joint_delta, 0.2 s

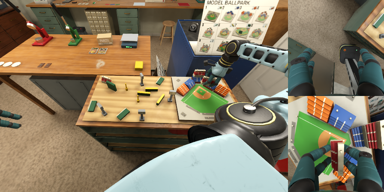R joints 61 109 -79 88 106 -71 28, 300 -620 111, 8 8 -99, 63 -78 -1, 22, tips 18 -19 130, 19 20 131, -19 20 131, -19 -18 131. L joints 72 58 -50 101 -95 115 -52, 466 306 248, 0 0 -100, 0 -100 0, 112, tips 19 66 131, 19 -66 131, -19 -66 131, -19 66 131. Torso joints 688. Base. Head -32 53. Camera 115 -41 580, 51 -32 -80, -53 -85 0

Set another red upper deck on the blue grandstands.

R487441507336510501615485t500516494i500474489m500474488r500526488 B500500500 E500500
